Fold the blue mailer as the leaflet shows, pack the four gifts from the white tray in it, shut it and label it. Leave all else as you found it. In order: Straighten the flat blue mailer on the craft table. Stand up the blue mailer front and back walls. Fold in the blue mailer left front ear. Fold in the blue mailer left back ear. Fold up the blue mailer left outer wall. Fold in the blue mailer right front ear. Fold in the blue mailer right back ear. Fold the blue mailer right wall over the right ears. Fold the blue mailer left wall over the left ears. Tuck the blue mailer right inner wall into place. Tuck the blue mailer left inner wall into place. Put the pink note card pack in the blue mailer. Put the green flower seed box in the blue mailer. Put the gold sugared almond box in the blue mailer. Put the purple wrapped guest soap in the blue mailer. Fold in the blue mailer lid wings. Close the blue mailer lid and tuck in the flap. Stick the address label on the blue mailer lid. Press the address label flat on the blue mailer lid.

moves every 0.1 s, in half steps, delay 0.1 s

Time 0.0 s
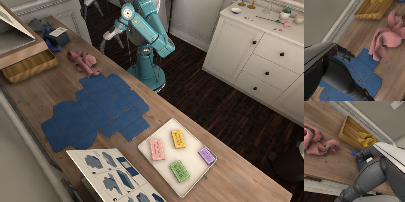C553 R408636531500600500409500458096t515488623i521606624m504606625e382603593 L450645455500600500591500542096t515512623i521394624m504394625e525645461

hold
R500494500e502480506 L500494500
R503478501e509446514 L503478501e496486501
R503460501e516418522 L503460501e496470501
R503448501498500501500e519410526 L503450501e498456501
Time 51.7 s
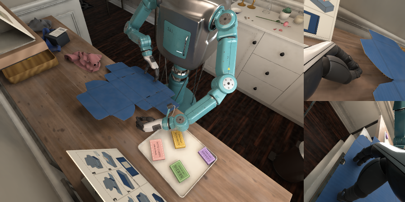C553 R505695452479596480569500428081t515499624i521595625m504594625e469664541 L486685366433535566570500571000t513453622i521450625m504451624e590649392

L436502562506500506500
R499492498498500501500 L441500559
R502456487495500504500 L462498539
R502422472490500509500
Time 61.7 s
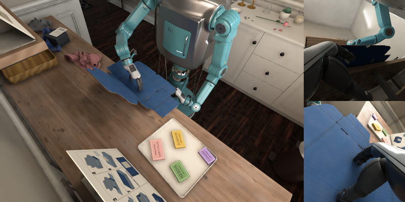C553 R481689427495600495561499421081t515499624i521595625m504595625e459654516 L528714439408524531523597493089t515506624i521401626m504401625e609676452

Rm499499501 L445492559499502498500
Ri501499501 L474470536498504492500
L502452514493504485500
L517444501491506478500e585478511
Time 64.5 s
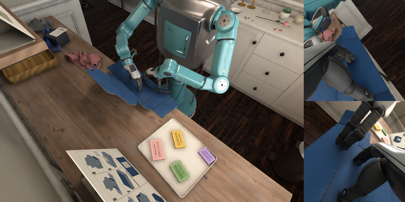C553 R481689427494600495560500420079t514500625i520594625m504594625e459654516 L507681424495600502574505433089t516506624i521401626m508402623e592658400

Rt505507500 L521502506511478509500m492496504
Rt505507500 L529498518518480515500m491497503
Ri501498500 L533496525519484521500m492499501
Rm499500500 L539504530521488525500
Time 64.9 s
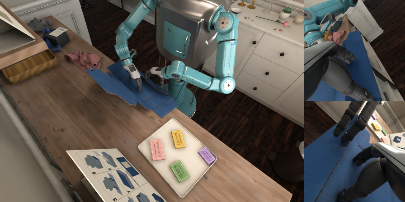C553 R481689427495600495561499421080t515499624i521594626m505594626e459654516 L513680428482598512580522444091t515506624i521401626m500398627e606661405

L547510529519490527500m496501500
L568518516519490526500m498502500
Rm499501500 L585520498515492520500t500502500i500498500m499500499e627464543
Ri501499500 L593518475m501500499e612446523
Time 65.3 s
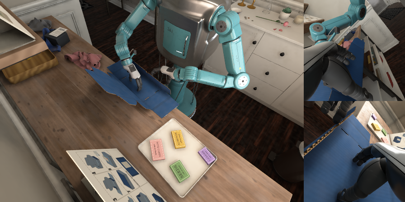C553 R481689427495600495561499421080t515499624i521594625m504594625e459654516 L525681432463590522577544453091t515506624i521400626m497399627e630658414

L591510456499502498500t500504499i500496499m504495499e587432497
L584502440491508484500m506496499
L576496428486512475500t500504499i500496499m506496500
Ri500499501 L571496421483514474500
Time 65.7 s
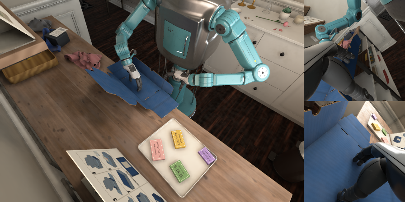C553 R481689427495600495561499421080t515500624i522594625m504595625e459654516 L543682421470594519578535448096t515510624i521396625m503395625e644643409

Rt504507501 L568496416483516474500
L560498412481520474500
Rm501500500 L549500417484520478500
L528500451491512486500
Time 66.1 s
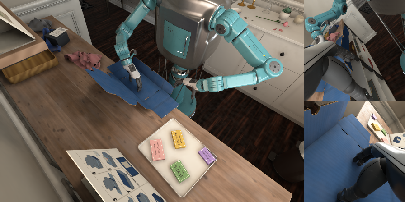C553 R481689427495600495561499421080t515500624i521594626m504595625e459654516 L557681403488599509574515435096t515512623i521396625m504394626e645631401

Rt504507502i500499500 L509502482
hold
hold
L497508503500504500500
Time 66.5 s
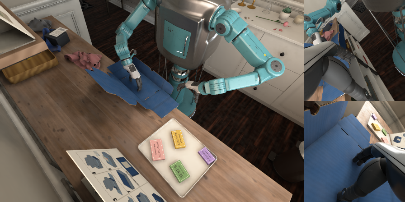C553 R481689427495600495561499421080t515500625i521594626m504595625e459654516 L558681401491599508573512433096t515512623i521396625m504394626e645631400

L489514512500506500500
Rt504506500 L462514539
L438510555
Ri500500499 L438504518
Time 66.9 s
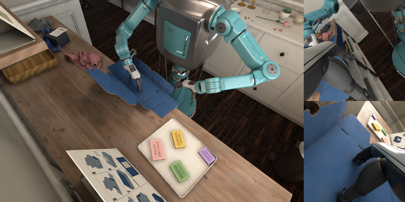C553 R481689427495600495561499421080t515500625i521594626m504595625e459654516 L551684409491599508572512431096t515512623i521396625m504394626e639638400

L449500464
Rm500499500 L444500442m500500499
L432500452
Ri500500501 L424498478
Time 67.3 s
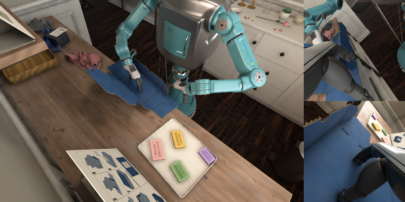C553 R481689427495600495561500421080t515499624i521594625m504595625e459654516 L539684400491599509571512431096t515512623i521396625m505395625e625646396

L421494502m499499500
Rm499499501 L427492527m498498500
L440492549
Ri499500500 L460500565
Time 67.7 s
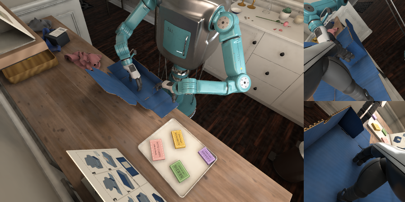C553 R481689427495600495561499421080t515500624i521594626m504594625e459654516 L524682405492599508572512431096t515512623i521396625m504394625e611651395

L476508569
Ri500501500 L490508547i500497499m501500500
Rt504506501i500501500 L496502514i500496499
L505486471
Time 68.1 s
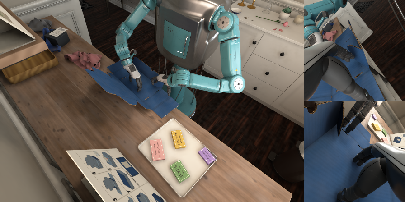C553 R481689427495600495561499421080t515500624i521594626m504594625e459654516 L521683415491599508572512431096t515512623i521395624m504393625e609654397

L511470442i501497499
L504454446
L497444463i501499500
L502442460i500501500
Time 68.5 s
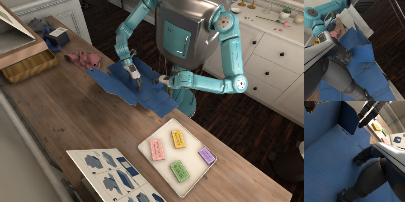C553 R481689427495600495561499421080t515499624i521594626m504594626e459654516 L522674405491599508572512431096t515512623i522393624m504393625e608649393

L513452441
Rm500500499 L517478421499494496500
L517504409496488493500
Ri500502500 L518518404493486492500
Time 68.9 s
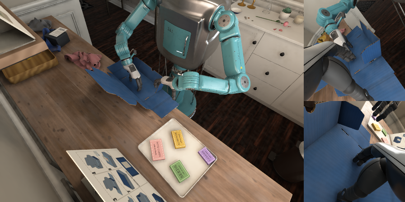C553 R481689427495600495561499421079t515500624i521594626m504594625e459654516 L525668390493600507575510434096t515512623i521394624m504393625e609644389

Rt504505501 L516522405493486492500
Rm500500501 L495526411494482494500
L473532421496480495500
L452538429497478499500
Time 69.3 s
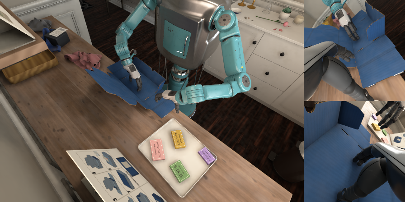C553 R481689427495600495561499421079t515500625i521594626m504594625e459654516 L525673372497600503583504444096t515512623i521394624m504393625e605642387

Ri501502499 L438542436498478501500
L424540453498482501500
L415532477497488499500
L414520521
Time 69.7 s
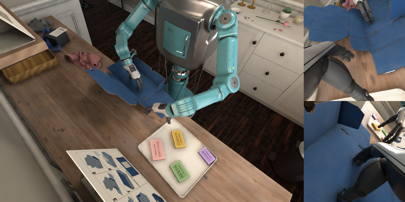C553 R481689427495600495561500421081t515499625i522596625m504594625e459654515 L511681362497600502589504454096t515512623i521394624m504393625e589642387

Ri499499500 L426512559
Rm500501500 L482506562498504501500
Rt504505500 L540502548501508502500
L565500545504518505500
